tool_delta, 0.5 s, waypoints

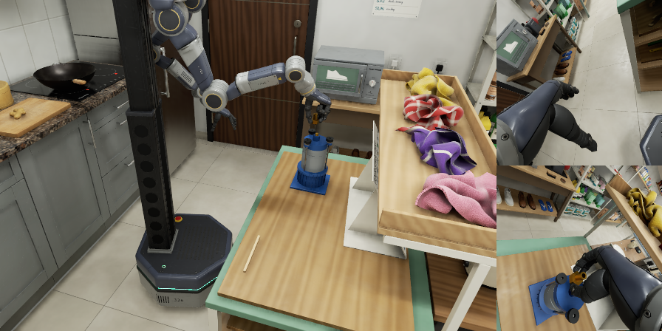R 261 574 1250, 0 100 0, 91 0 41, 22, tips 15 28 124, 24 65 125, 6 66 125, -10 42 56, -22 41 51. L -115 858 1734, 0 100 0, -97 0 -26, 96, tips 15 12 123, 21 -106 124, 4 -106 125, -13 -107 122, -28 -104 102. Base. Camera 1655, 1 53 85, 100 -2 0

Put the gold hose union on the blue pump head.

R466492517500500493485t501510498i499496498m500495498r500500500l501499501 L500500500
